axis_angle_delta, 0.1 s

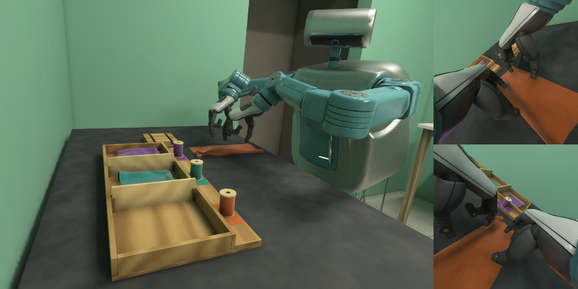R 510 -110 860, -1 23 -97, 98 20 3, 38, tips 15 10 124, 15 83 126, 7 43 74. L 485 -38 860, -5 -22 -97, -95 32 -3, 38, tips 15 -11 124, 15 -83 126, 7 -44 74. Base. Camera 906 748 1087, -39 -88 -28, -92 39 7

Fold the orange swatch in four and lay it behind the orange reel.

right position: -1.0 -0.9 -0.1; rotation: 0.12 0.15 -0.98 9.2; gripper: 3.8; thumb: 0.0 0.0 0.0; index: 0.0 0.0 0.0; middle: 0.0 0.0 0.0
left position: 0.8 -0.2 -0.2; rotation: -0.11 0.13 0.99 8.6; gripper: 3.8; thumb: 0.0 0.0 0.0; index: 0.0 0.0 0.0; middle: 0.0 0.1 0.0
base: 0.0 0.0 0.0
